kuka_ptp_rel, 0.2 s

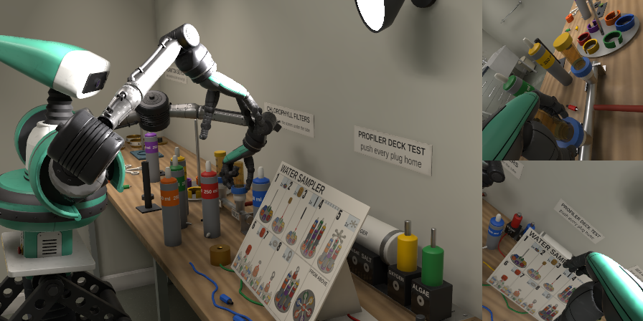R joints 33 110 19 124 110 -85 38, 354 -297 386, 0 0 -100, 100 0 0, 96, tips 15 -12 123, 21 106 124, 4 106 125, -13 107 122, -28 104 102. L joints 109 5 -117 46 107 -116 161, 559 137 131, -1 -1 -100, 60 -80 0, 42, tips 15 -19 124, 24 -76 125, 6 -76 125, -10 -40 63, -21 -39 56. Torso joints 252. Base. Camera -132 -1467 623, 39 89 -23, 91 -41 -4

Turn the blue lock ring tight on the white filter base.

L: PTP_REL {A1 2.50, A2 3.06, A3 -0.16, A4 9.48, A5 -4.53, A6 3.47, A7 -6.78}
L: GRIP(26.6)
L: SET_ring({ring_x 0.1, ring_y 0.1, ring_z -1.6})
